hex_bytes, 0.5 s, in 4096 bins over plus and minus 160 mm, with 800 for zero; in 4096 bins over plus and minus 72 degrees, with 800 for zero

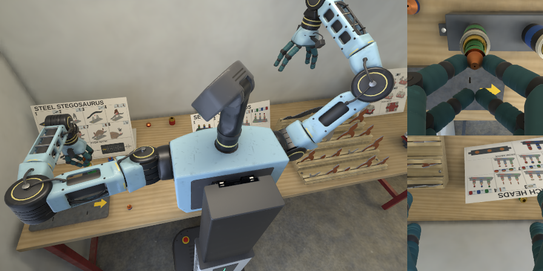R 363 390 739, 0 100 0, -98 0 -21, 112, tips 19 -66 131, 19 66 131, -19 66 131, -19 -66 131. L -474 757 527, 0 100 0, 98 0 21, 11, tips 19 14 131, 19 -14 131, -19 -8 128, -19 8 128. Base. Camera 922, 3 74 68, 100 -5 0

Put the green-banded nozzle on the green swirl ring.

8008008008008008000008008008008008008008008008008008008007FE806863800800800FFF800800800800800800800800800800800800800800800
